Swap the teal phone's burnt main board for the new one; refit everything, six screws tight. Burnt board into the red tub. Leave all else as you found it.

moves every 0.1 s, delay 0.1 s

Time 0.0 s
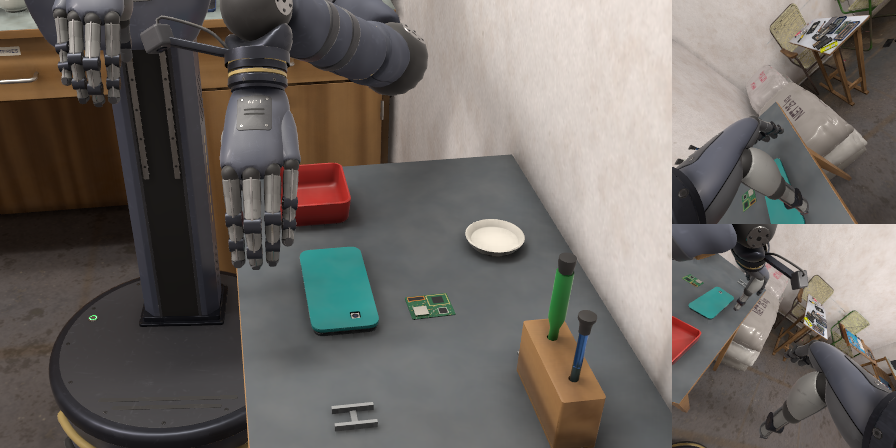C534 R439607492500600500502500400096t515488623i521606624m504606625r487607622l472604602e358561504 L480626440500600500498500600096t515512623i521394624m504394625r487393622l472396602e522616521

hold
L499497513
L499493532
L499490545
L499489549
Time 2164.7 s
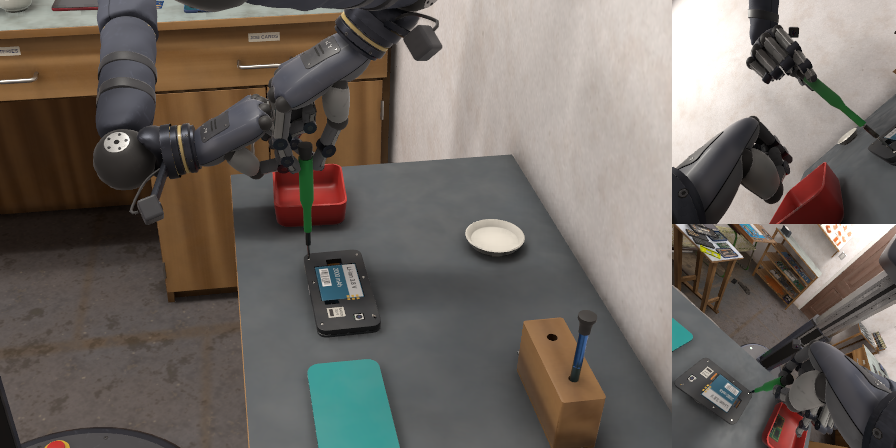C534 R495617457496600506403498476001t516537624i517562625m507545563r490543556l478542551e482543403 L495632485585549519449586506000t521456581i517452624m506456574r490460566l477462560e432596550

R500503500500507500500
R501503500500515500500e498501491
R501503499500524500500
R501503498500530500500t505519493
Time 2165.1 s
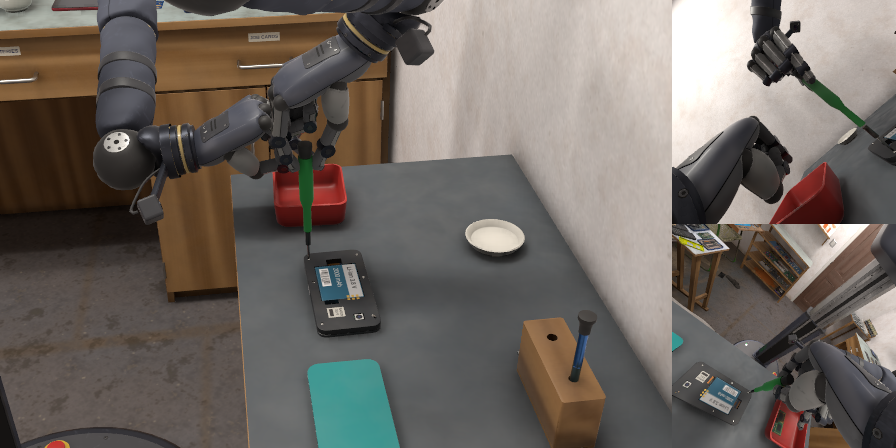C534 R496617457497600506400498491001t516537624i517562625m507545563r490543556l478542551e481543401 L495632485585549519449586506000t521456581i517452624m506456574r490460566l477462560e432596550

R500503498500533500500
R500503498500534500500e488504470
R500503498500535500500
R500503498500535500500t502518493
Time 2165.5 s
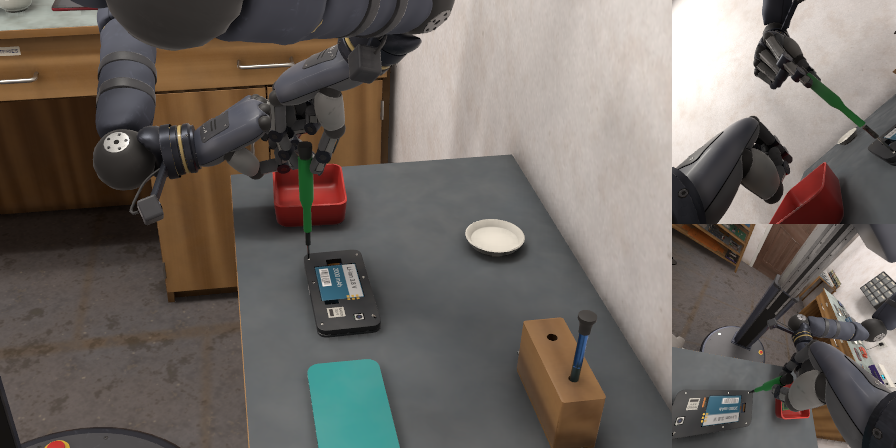C534 R496617456500600506407498538001t518537624i517562625m507545563r490543556l478542551e477545390 L495632485585549519449586506000t521456581i517452624m506456574r490460566l477462560e432596550

R500503498501534500500e484501469
R500503498501533500500
R500503498500528500500
R499503499500520500500
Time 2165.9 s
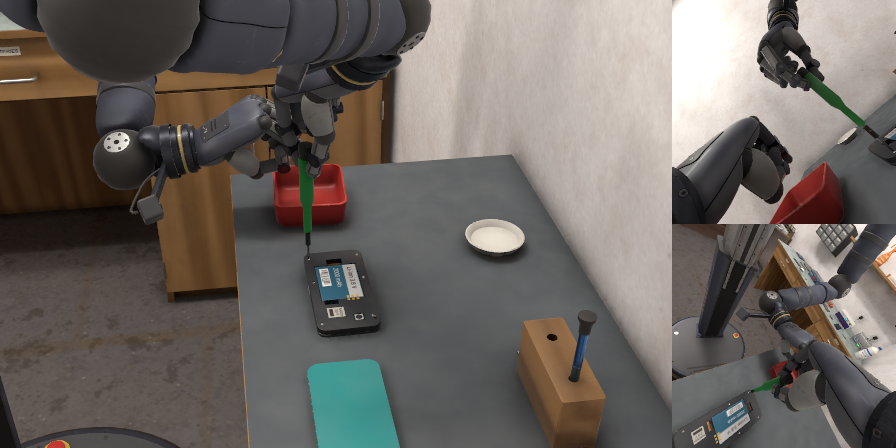C534 R496617456503600505439498579001t519537624i517562625m507545563r490543556l478542551e469545375 L495632485585549519449586506000t521456581i517452624m506456574r490460566l477462560e432596550

R500503500500511500500t500518493
hold
R501503499
hold
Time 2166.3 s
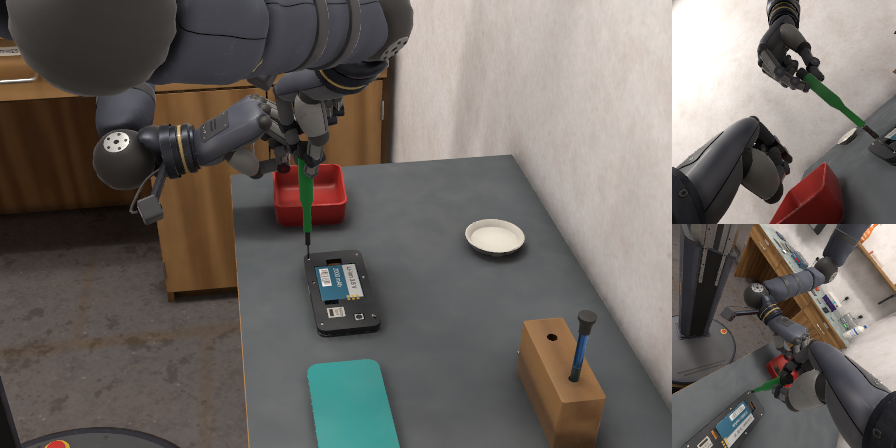C534 R496617456504600505447498585001t518537624i516562625m507545563r490543556l478542551e468545373 L495632485585549519449586506000t521456581i517452624m506456574r490460566l477462560e432596550

R500503499500501500500
R500503498500507500500
R501503498500514500500
R500503498500523500500e490495484
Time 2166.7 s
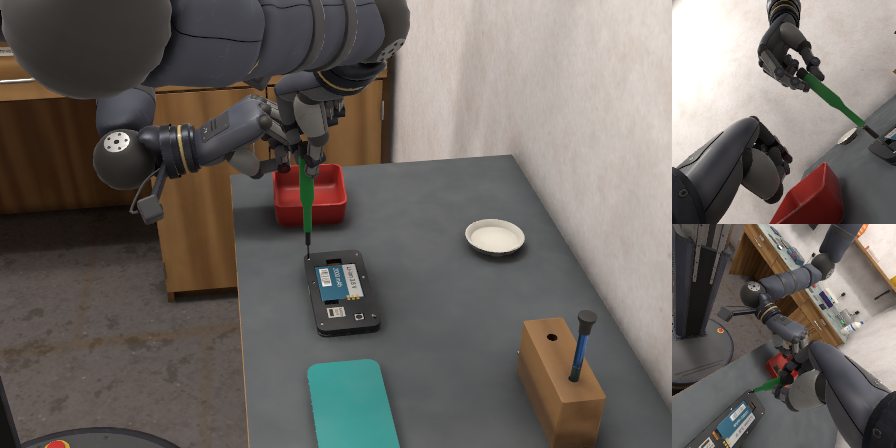C534 R496617456504600505453497588001t517537624i517562625m507545563r490543556l478542551e467545372 L495632485585549519449586506000t521456581i517452624m506456574r490460566l477462560e432596550

R499503498500531500500
R499503497499534500500
R498503498499534500500
R498504499500534500500e484507487
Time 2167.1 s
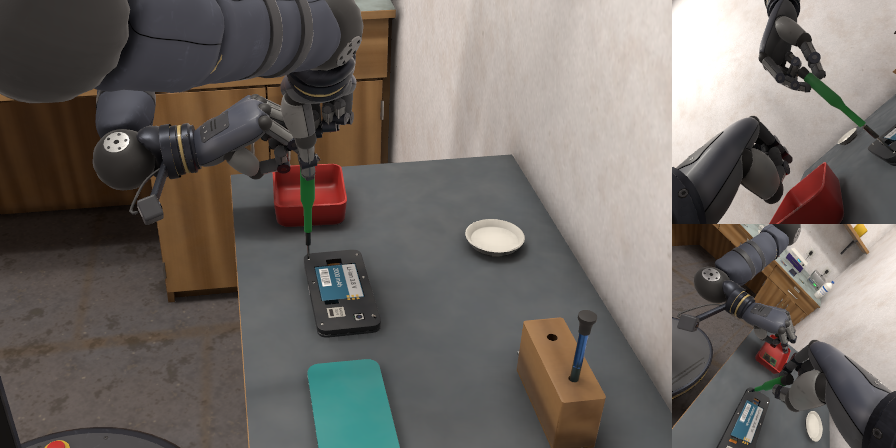C534 R496617455506600502501498600001t517537624i517562625m507545563r490543556l478542551e462542364 L495632485585549519449586506000t521456581i517452624m506456574r490460566l477462560e432596550

R498503500500534500500e479520489
R498503499500534500500
R499503499500533500500
R500503499500528500500
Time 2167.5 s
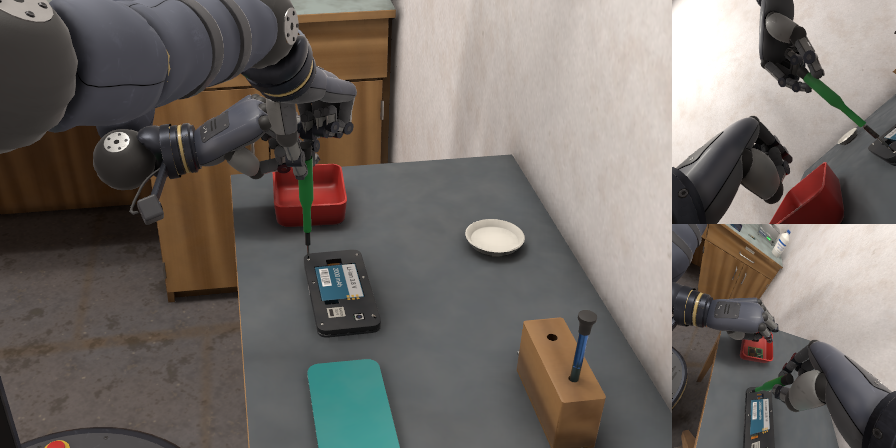C534 R495617455506600499547498588001t517537624i517562625m507545563r490543556l478542551e453551361 L495632485585549519449586506000t521456581i517452624m506456574r490460566l477462560e432596550

R500503499500521499500
R500503499500511499500
R500503499499504500500
R501503499
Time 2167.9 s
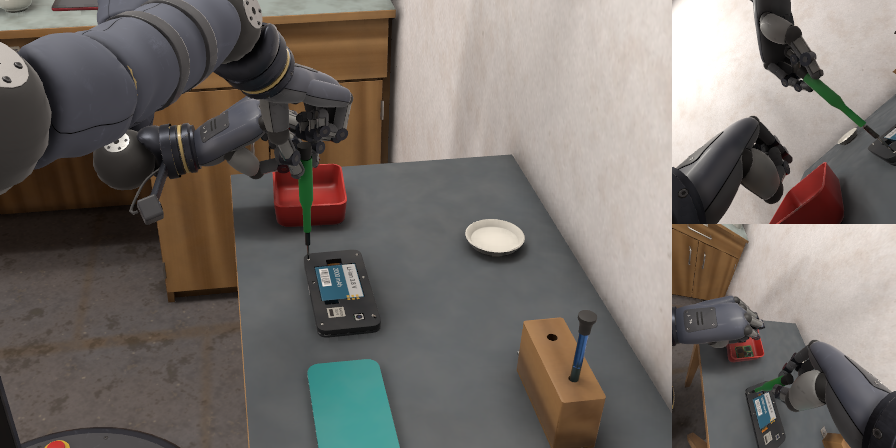C534 R495617455507600499563497578001t517537624i517562625m507545563r490543556l478542551e450556362 L495632485585549519449586506000t521456581i517452624m506456574r490460566l477462560e432596550

hold
R501503499500501500500
R500503499500507500500
R500503499500515500500
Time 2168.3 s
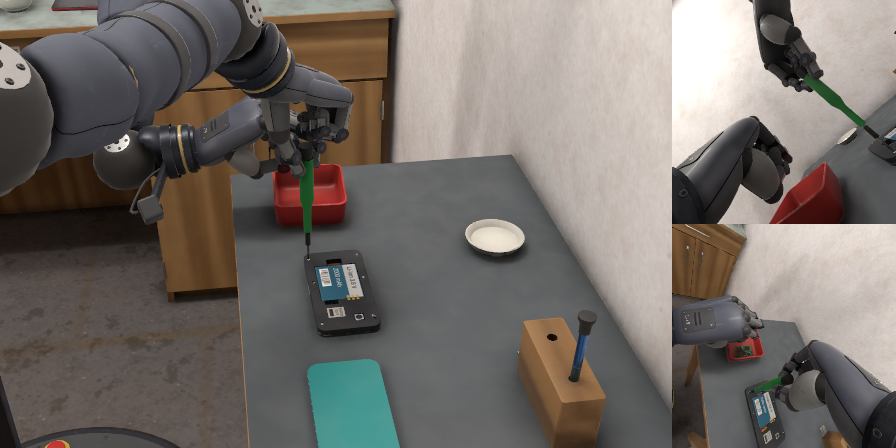C534 R495617455507600498565497576001t517537624i517562625m507545563r490543556l478542551e450557362 L495632485585549519449586506000t521456581i517452624m506456574r490460566l477462560e432596550

R499503500500524500500
R499503500499530500500
R499503500499533500500t500518493e497526521
R499503501500534500500
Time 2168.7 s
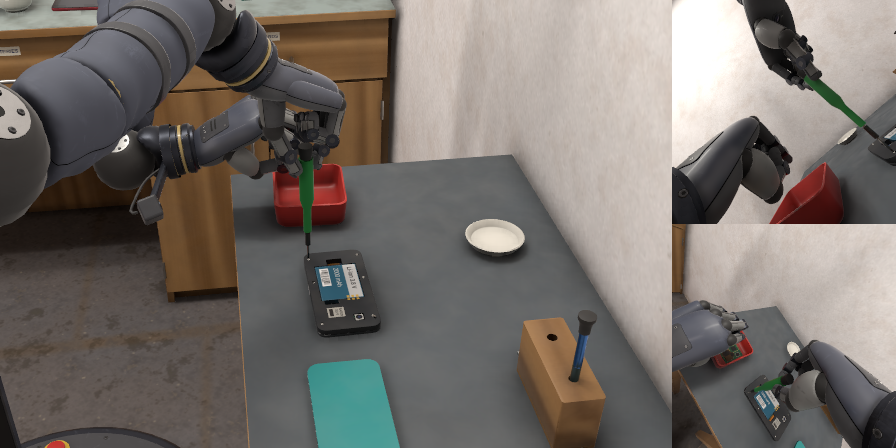C534 R494617455505600496587497548001t517537624i517562625m507545563r490543556l478542551e447565366 L495632485585549519449586506000t521456581i517452624m506456574r490460566l477462560e432596550

R500503501500535500500
R500503500499535501500
R499503500499535501500e502523535
R499503501499533500500
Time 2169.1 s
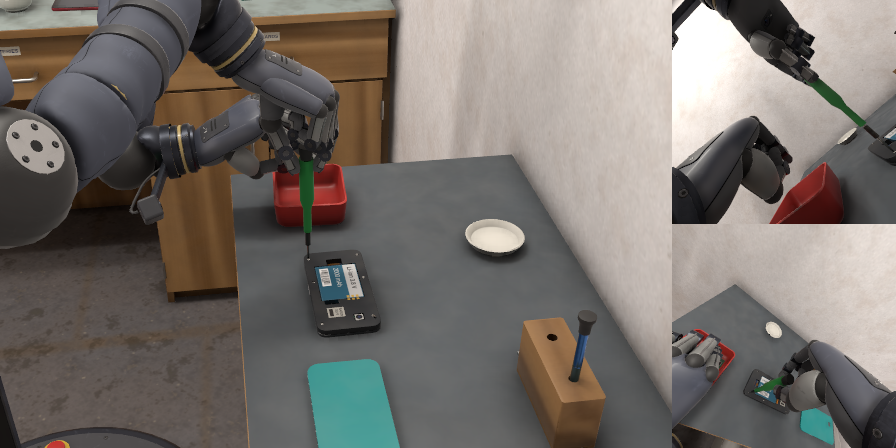C534 R494617455502600495600498500001t515537624i517562625m507545563r490543556l478542551e447576378 L495632485585549519449586506000t521456581i517452624m506456574r490460566l477462560e432596550

R499503501499527500500
R499503500499520501500
R500503499499512501500
hold
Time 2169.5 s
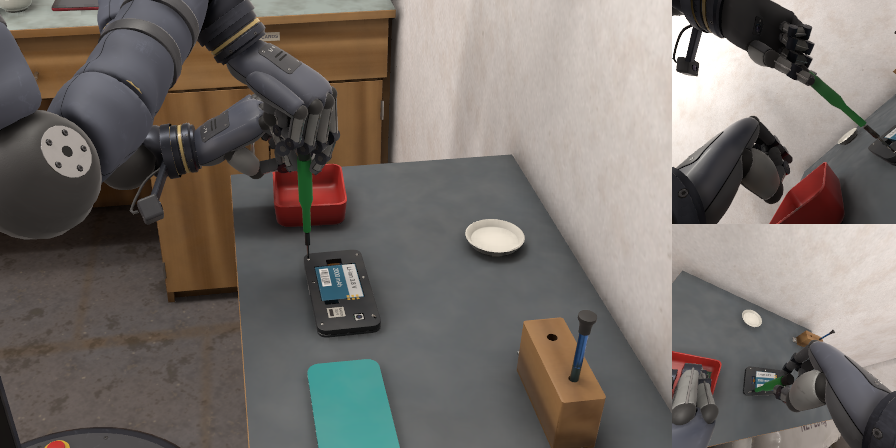C534 R494617456500600494593498464001t515537624i517562625m507545563r490543556l478542551e447583391 L495632485585549519449586506000t521456581i517452624m506456574r490460566l477462560e432596550

Rt503517493
R500503499500500500500
hold
hold
R500501499
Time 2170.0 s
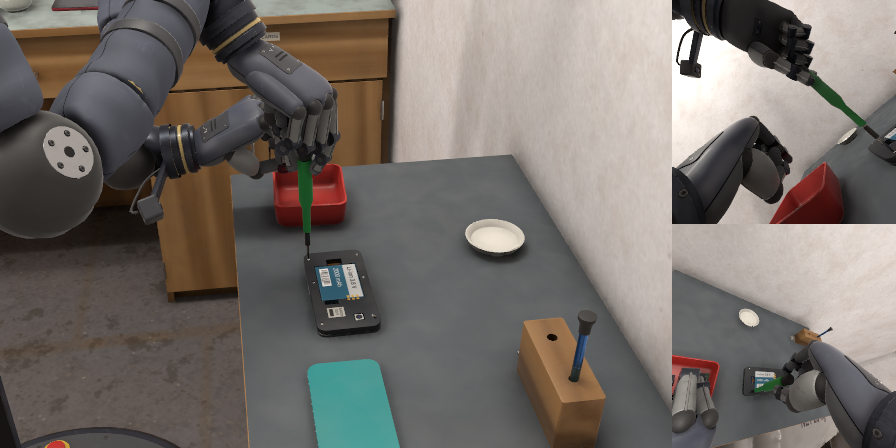C534 R494617456500600494593497464001t515537624i517562625m507545563r490543556l478542551e447583391 L495632485585549519449586506000t521456581i517452624m506456574r490460566l477462560e432596550

R500499499
R500498499
R500496500500498500500
R501496501500488500500
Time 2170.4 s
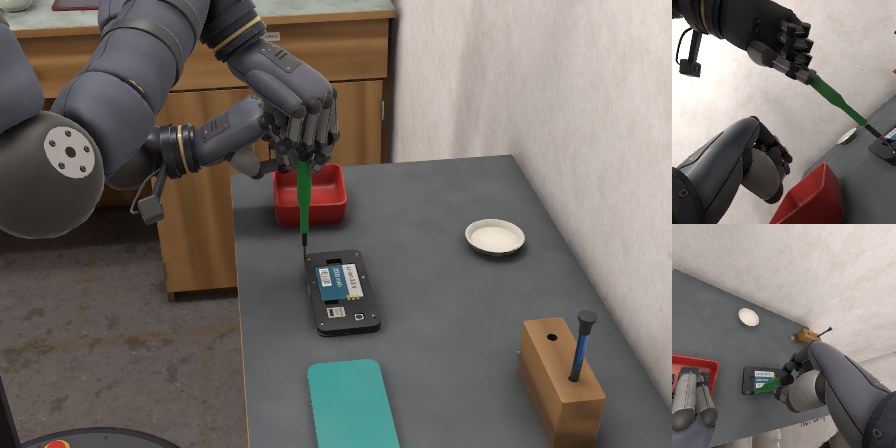C534 R494616456500600494594498465001t516537624i517562625m507545563r490543556l478542551e447583391 L495632485585549519449586506000t521456581i517452624m506456574r490460566l477462560e432596550

R501498500500476500500e503485474
R501500499500462500500
R501500498500450500500e499466449
R500500498501444500500
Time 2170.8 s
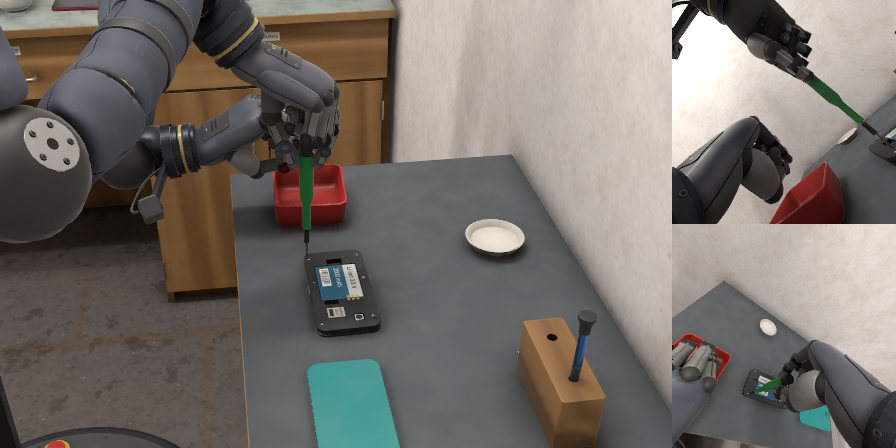C534 R495616456503600493599498517001t516537624i517562625m507545563r490543556l478542551e448573376 L495632485585549519449586506000t521456581i517452624m506456574r490460566l477462560e432596550

R500500498501444500500e503455455
R500500499501447500500
R501499499501451501500t504518494
R502499500501456501500e521457490
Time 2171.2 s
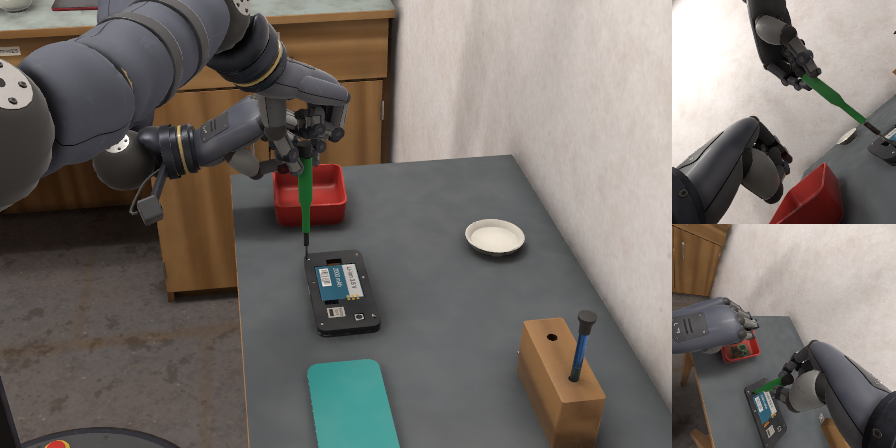C534 R494616455506600497565498576001t516537624i517562625m507545563r490543556l478542551e450560364 L495632484585549519449586506000t521456581i517452624m506456574r490460566l477462560e432596550

R502499500502462500500e525457498
R502499499501466500500
R503499499500467500500
R503499500500466501500
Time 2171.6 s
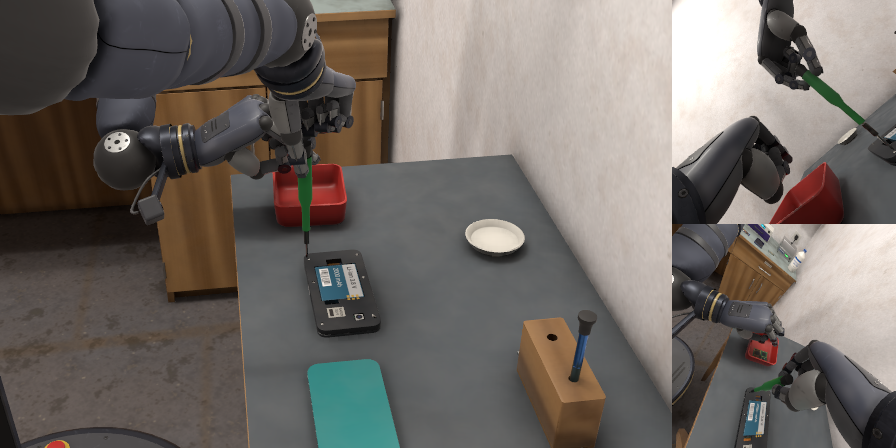C534 R495616455507600501509498600001t518537624i517562625m507545563r490543556l478542551e461540363 L495632485585549519449586506000t521456581i517452624m506456574r490460566l477462560e432596550

R502499501500465501500e508512514
R500499502501463501500t501518493i502482493
R499500501501456500500
R501500502501448500500
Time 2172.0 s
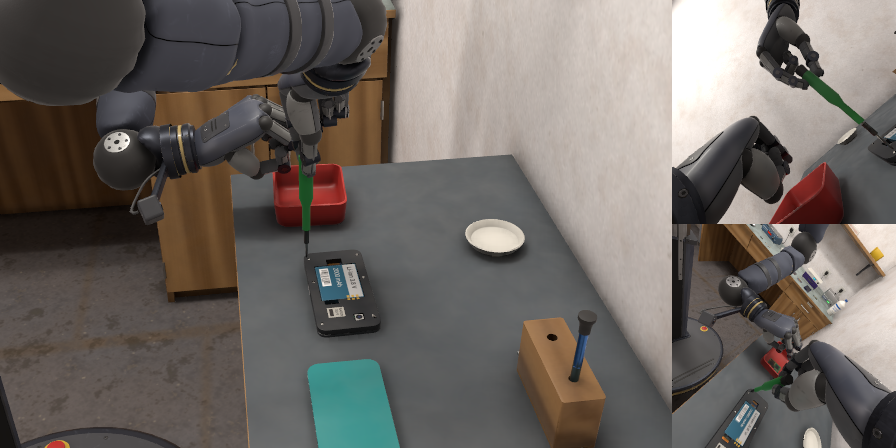C534 R496616455504600505454497589001t517537624i516562625m507545563r490543556l478542551e466545371 L495632484585549519449586506000t521456581i517452624m506456574r490460566l477462560e432596550

R501500503500444500500
R501500503500443500500e528497550
R501500502499443500500
R500500502499445499500
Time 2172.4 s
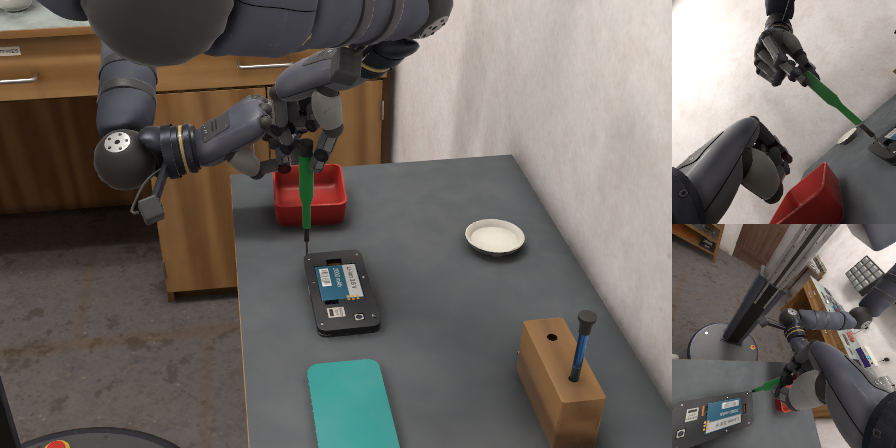C534 R496616456499600508407496536001t517537624i515561625m507545563r490543556l478542551e475546385 L495632485585549519449586506000t521456581i517452624m506456574r490460566l477462560e432596550

R500500501499455499500e514493538
R500500500499468500500
R501501499499482500500
Rt500518493
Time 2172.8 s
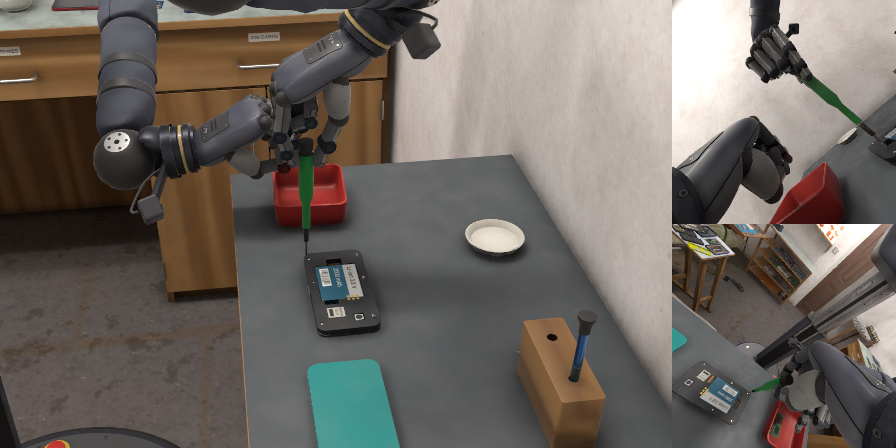C534 R496616457495600506403496477001t517537624i515561625m507545563r490543556l478542551e482543403 L495632485585549519449586506000t521456581i517452624m506456574r490460566l477462560e432596550

R500501499
R500501500
hold
hold
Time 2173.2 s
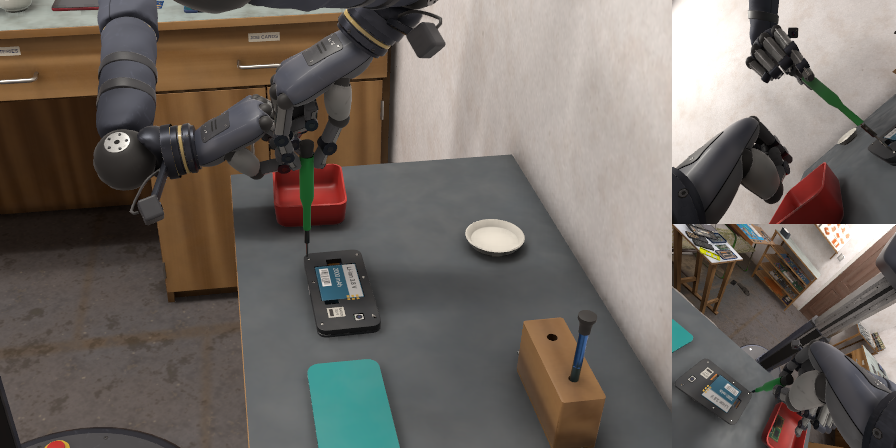C534 R496617457495600505403497476001t516537624i515562625m507545563r490543556l478542551e482544403 L495632485585549519449586506000t521456581i517452624m506456574r490460566l477462560e432596550

hold
R499500500500500498500
R499499499500500497500
R499499499
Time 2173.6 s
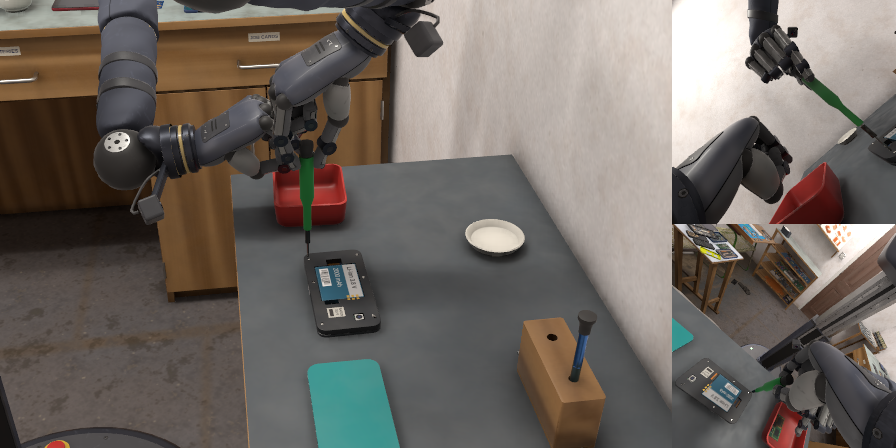C534 R496616457498600505403499476001t516537624i515562625m507545563r490543556l478542551e482543402 L495632485585549519449586506000t521456581i517452624m506456574r490460566l477462560e432596550

R500500500
hold
hold
hold
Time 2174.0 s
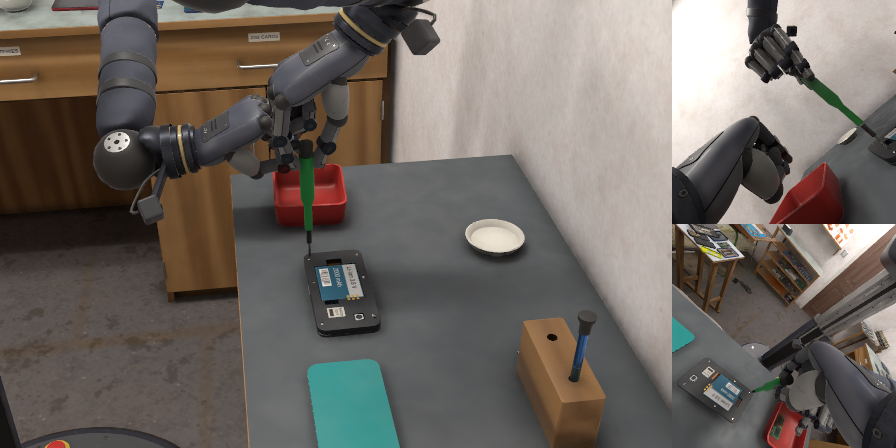C534 R496617457498600505403499476001t516537624i515562625m507545563r490543556l478542551e482543402 L495632485585549519449586506000t521456581i517452624m506456574r490460566l477462560e432596550

R499501500
hold
hold
Rt499518493
hold
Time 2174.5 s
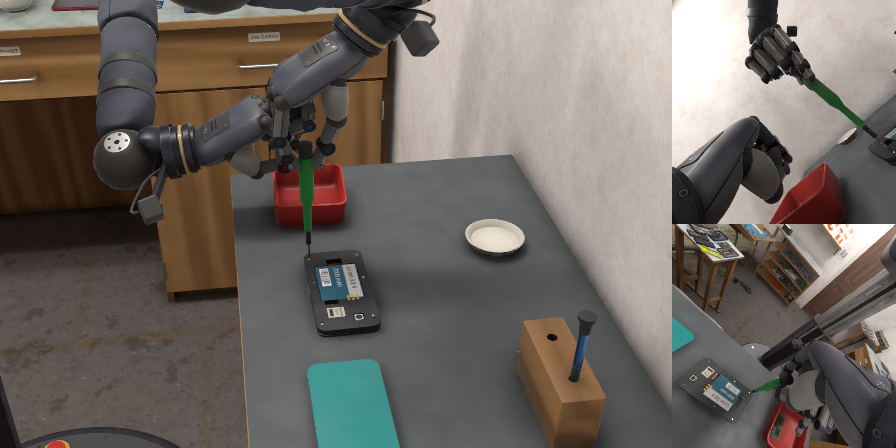C534 R495617457498600505403499476001t516537624i515562625m507545563r490543556l478542551e481543402 L495632485585549519449586506000t521456581i517452624m506456574r490460566l477462560e432596550

hold
hold
hold
Rt503518493
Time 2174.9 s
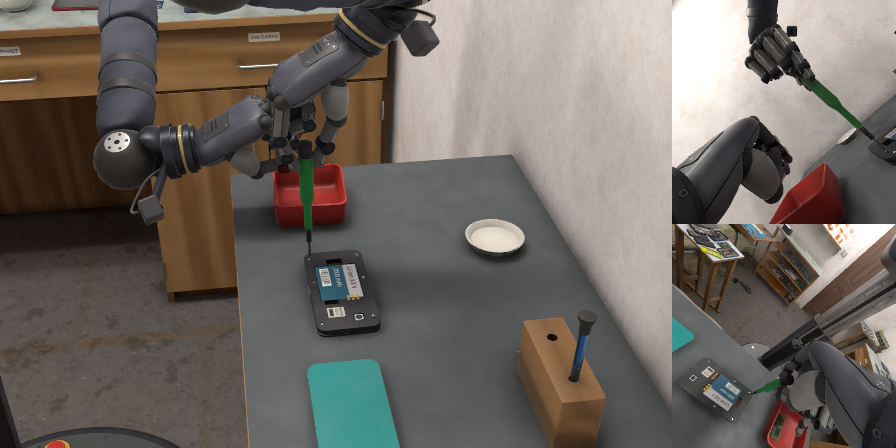C534 R496617457498600505403499476001t514537624i515562625m507545563r490543556l478542551e481543402 L495632485585549519449586506000t521456581i517452624m506456574r490460566l477462560e432596550

hold
hold
hold
R499499500
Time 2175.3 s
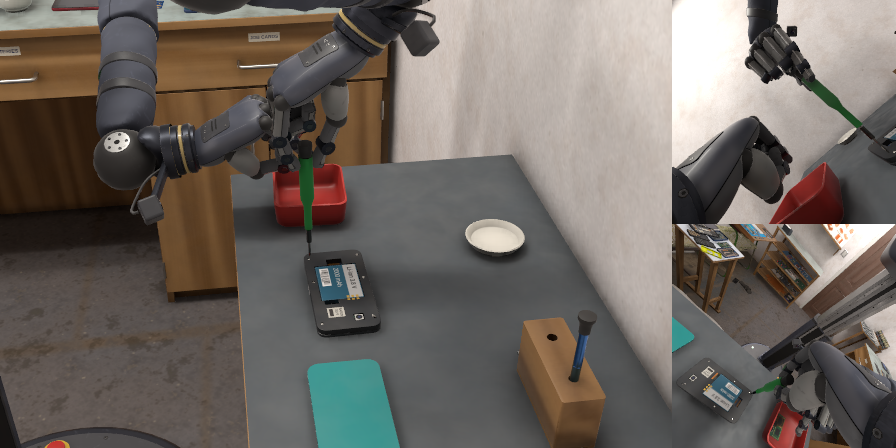C534 R496617457498600505403499476001t514537624i515562625m507545563r490543556l478542551e481543402 L495632485585549519449586506000t521456581i517452624m506456574r490460566l477462560e432596550

hold
hold
hold
R501499500499500501500
R501499500498500501500
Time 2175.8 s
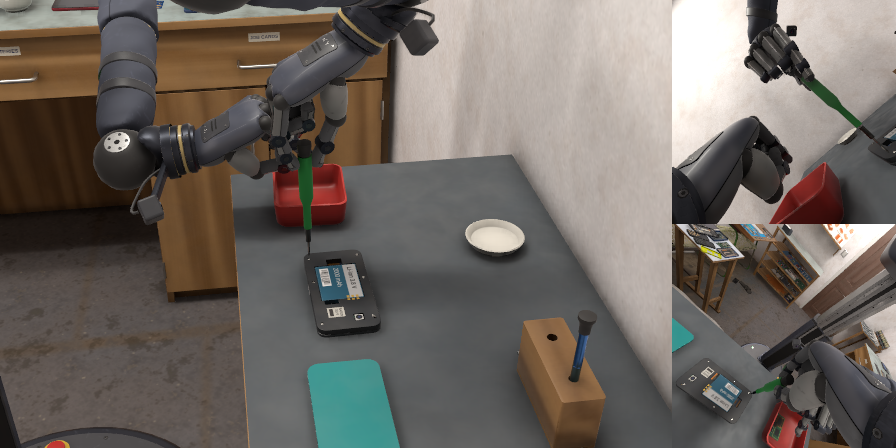C534 R495617457498600505403499476001t514537624i515562625m507545563r490543556l478542551e481543402 L495632485585549519449586506000t521456581i517452624m506456574r490460566l477462560e432596550

hold
R500501500
hold
hold
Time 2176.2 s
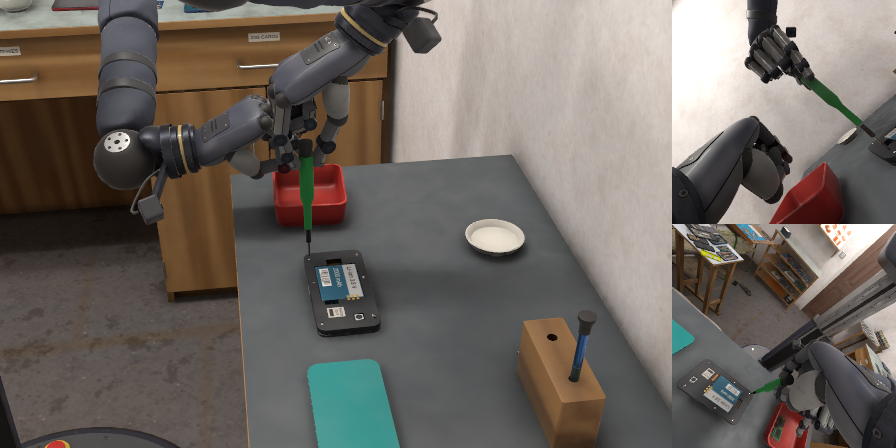C534 R496617457497600503403498476001t514537624i515562625m507545563r490543556l478542551e482543403 L495632485585549519449586506000t521456581i517452624m506456574r490460566l477462560e432596550

hold
hold
R499501500
hold
hold
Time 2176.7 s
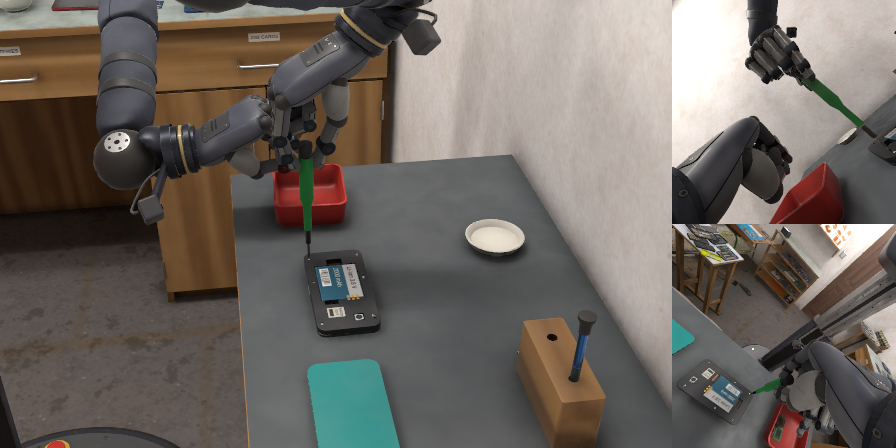C534 R495617456497600503403498476001t514537624i515562625m507545563r490543556l478542551e482544403 L495632485585549519449586506000t521456581i517452624m506456574r490460566l477462560e432596550

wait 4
Rt504518493
hold
hold
hold
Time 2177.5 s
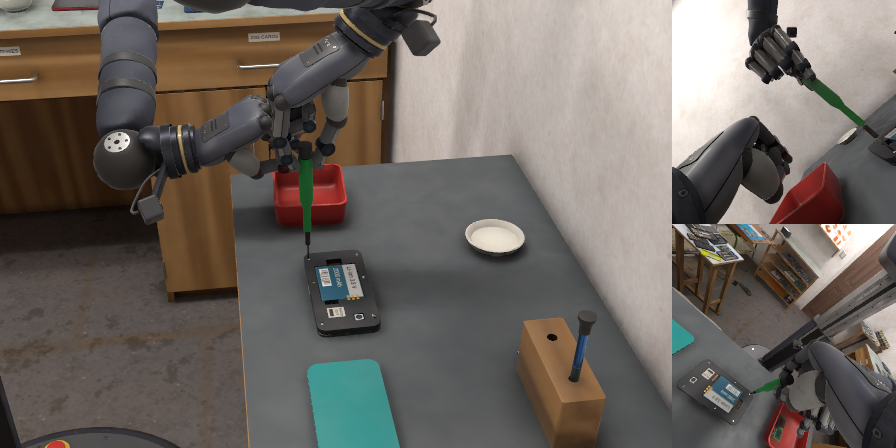C534 R495617456497600503403498476001t515537624i515562625m507545563r490543556l478542551e482544403 L495632485585549519449586506000t521456581i517452624m506456574r490460566l477462560e432596550

R500499500
hold
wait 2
R500499500
R501499501
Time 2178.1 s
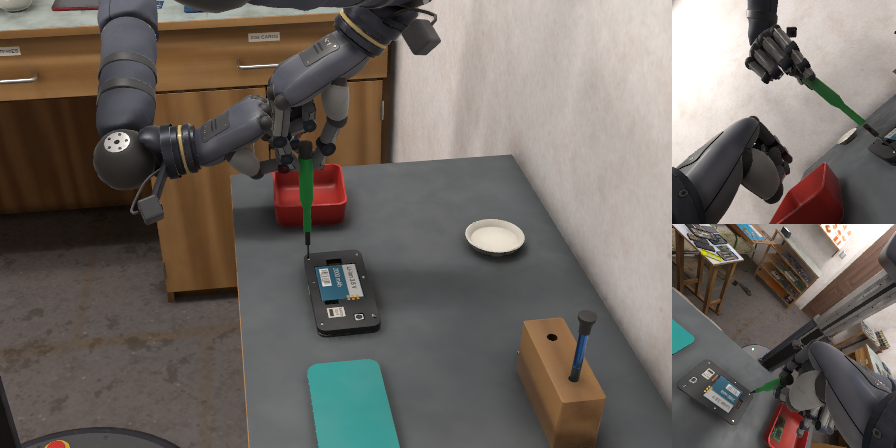C534 R495617456497600503403498476001t516537624i515562625m507545563r490543556l478542551e482544403 L495632485585549519449586506000t521456581i517452624m506456574r490460566l477462560e432596550

hold
R500501501
hold
hold
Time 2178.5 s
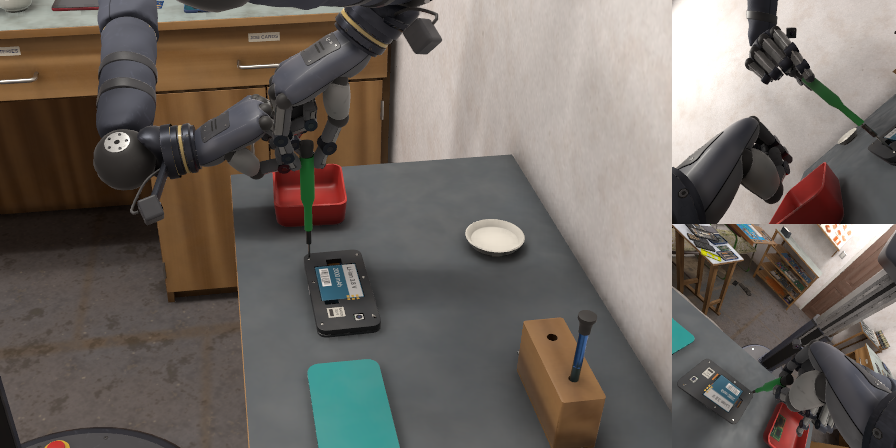C534 R496617457497600503403498476001t516537624i515562625m507545563r490543556l478542551e482544403 L495632485585549519449586506000t521456581i517452624m506456574r490460566l477462560e432596550

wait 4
Rt501518493
R499500500
hold
hold
hold
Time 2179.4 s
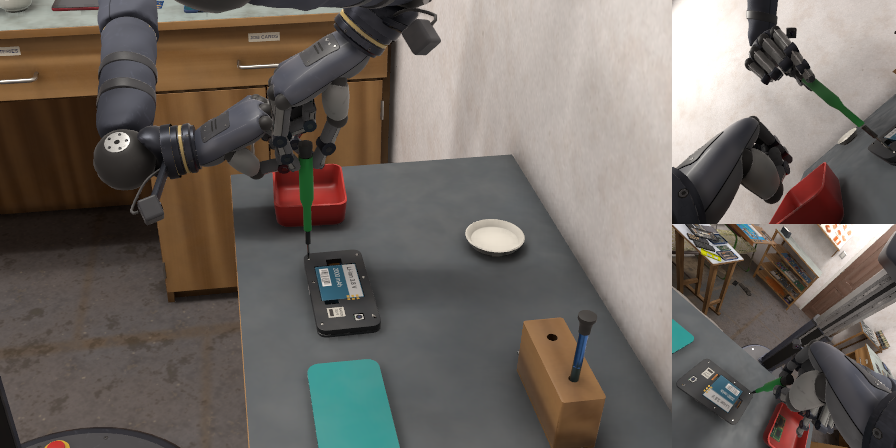C534 R495617457497600503403498476001t515537624i515562625m507545563r490543556l478542551e482544403 L495632485585549519449586506000t521456581i517452624m506456574r490460566l477462560e432596550

R500501500
R500502500
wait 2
R500499500
R500498500
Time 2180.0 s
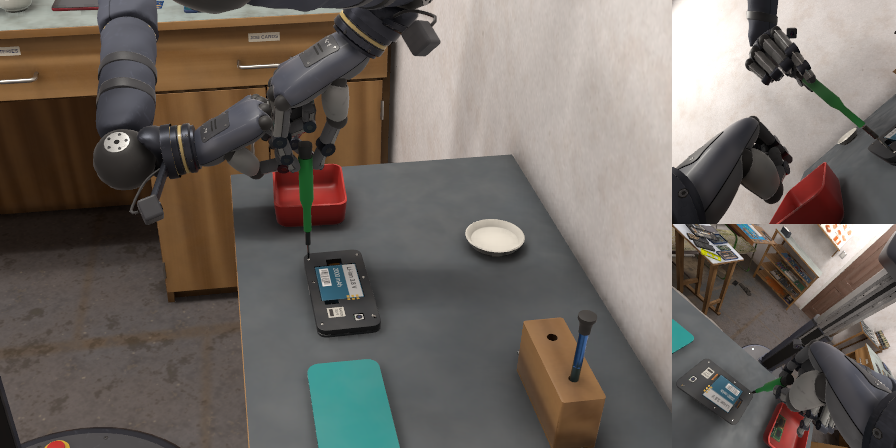C534 R495617457497600503403498476001t515537624i515562625m507545563r490543556l478542551e482544403 L495632485585549519449586506000t521456581i517452624m506456574r490460566l477462560e432596550

hold
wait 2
R500500499
hold
hold
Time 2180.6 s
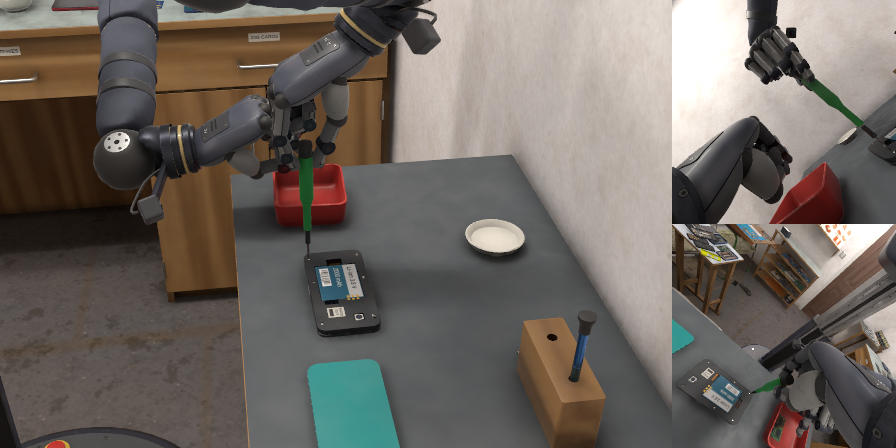C534 R496617457497600503403498476001t515537624i515562625m507545563r490543556l478542551e482544403 L495632485585549519449586506000t521456581i517452624m506456574r490460566l477462560e432596550

hold
R500501500
R499502500
R499502501
hold
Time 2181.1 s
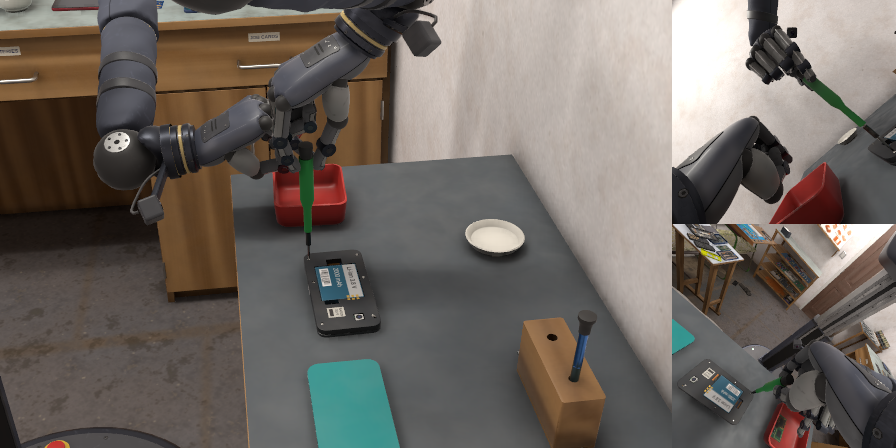C534 R495617457497600503403498476001t515537624i515562625m507545563r490543556l478542551e482544403 L495632485585549519449586506000t521456581i517452624m506456574r490460566l477462560e432596550

hold
hold
R501500499
R500498499
R500498500
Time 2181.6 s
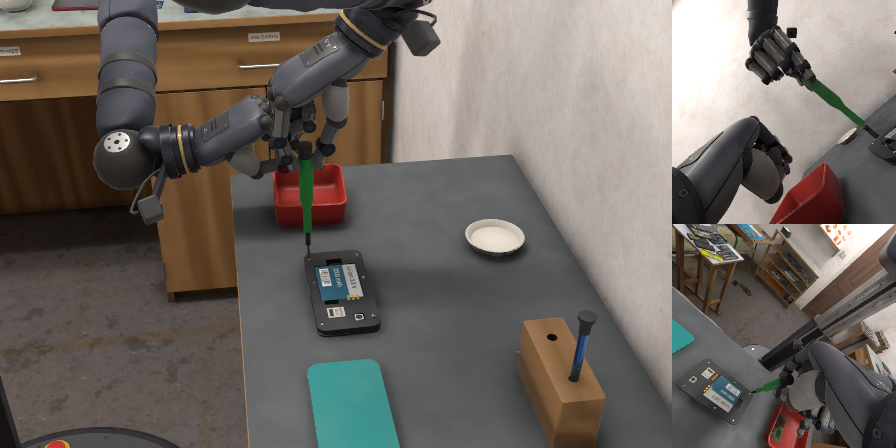C534 R496617457497600503403498476001t515537624i515562625m507545563r490543556l478542551e482544403 L495632485585549519449586506000t521456581i517452624m506456574r490460566l477462560e432596550

R499499501
hold
hold
hold
hold
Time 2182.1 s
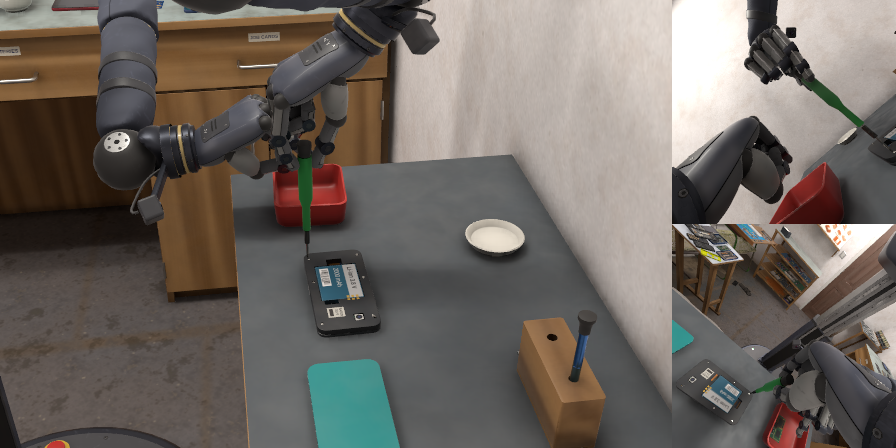C534 R495617457497600503403498476001t515537624i515562625m507545563r490543556l478542551e482544403 L495632485585549519449586506000t521456581i517452624m506456574r490460566l477462560e432596550

R501500499
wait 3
R500501500
R500502500
R500502500
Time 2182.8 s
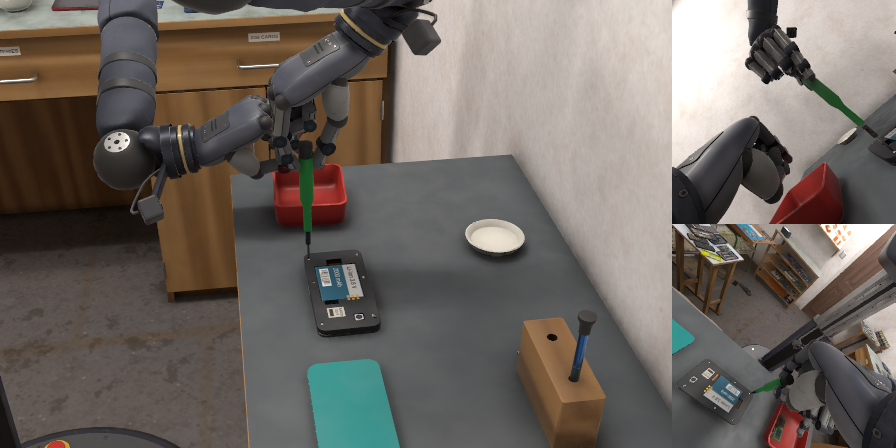C534 R496617457497600503403498476001t515537624i515562625m507545563r490543556l478542551e482544403 L495632485585549519449586506000t521456581i517452624m506456574r490460566l477462560e432596550

hold
hold
R500500500
R500498500
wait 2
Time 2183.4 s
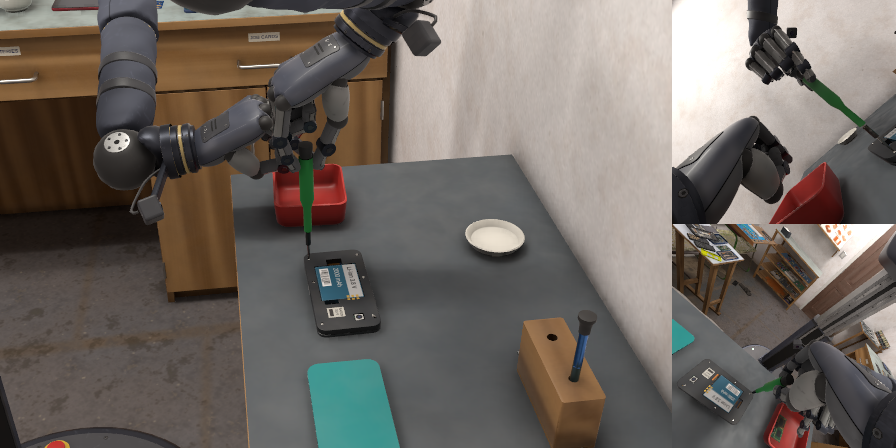C534 R496617457497600503403498476001t515537624i515562625m507545563r490543556l478542551e482544403 L495632485585549519449586506000t521456581i517452624m506456574r490460566l477462560e432596550

hold
R499501501
R499502501
R500502500
hold
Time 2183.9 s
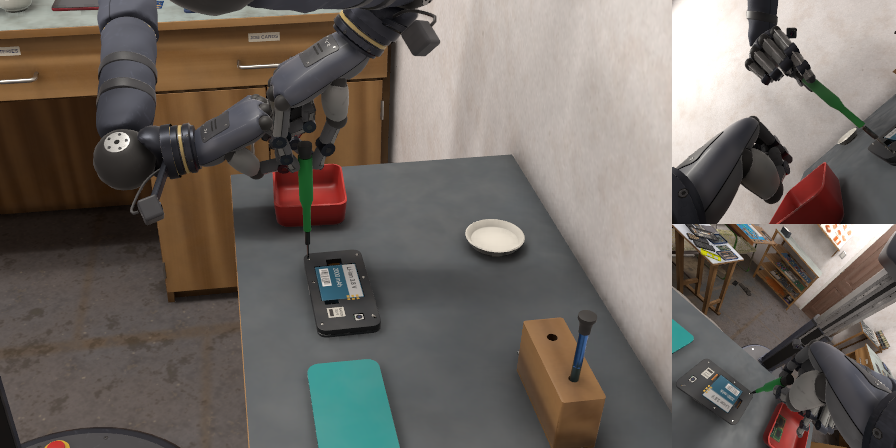C534 R495617457497600503403498476001t515537624i515562625m507545563r490543556l478542551e482544403 L495632485585549519449586506000t521456581i517452624m506456574r490460566l477462560e432596550

hold
R500499500e502495501
R500498500e502496501
hold
hold
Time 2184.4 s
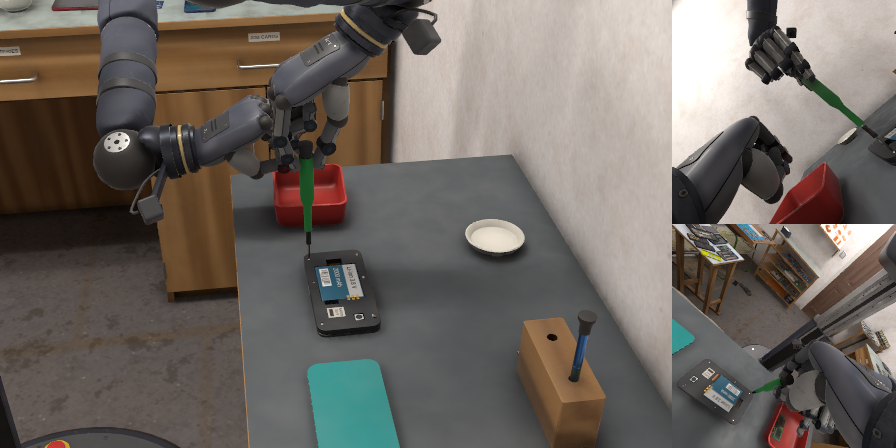C534 R496617457497600503403498476001t515537624i515562625m507545563r490543556l478542551e482543403 L495632485585549519449586506000t521456581i517452624m506456574r490460566l477462560e432596550

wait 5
R500500499
hold
hold
hold
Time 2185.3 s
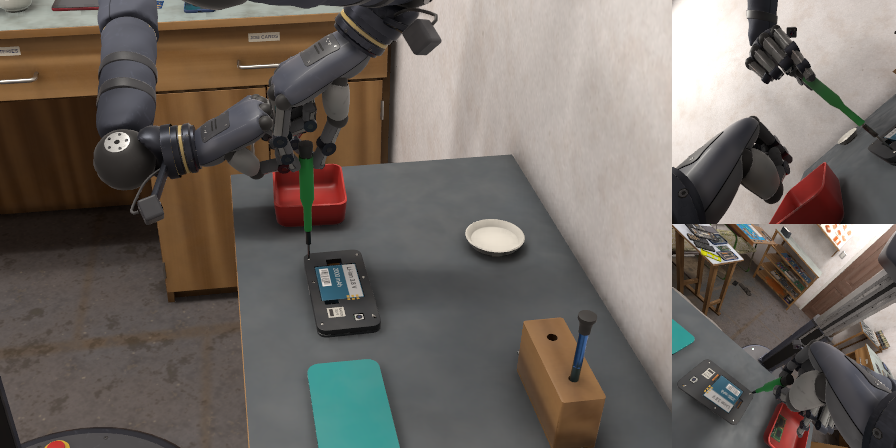C534 R496617456497600503403498476001t515537624i515562625m507545563r490543556l478542551e482543403 L495632485585549519449586506000t521456581i517452624m506456574r490460566l477462560e432596550

R500502501
R500503501
hold
hold
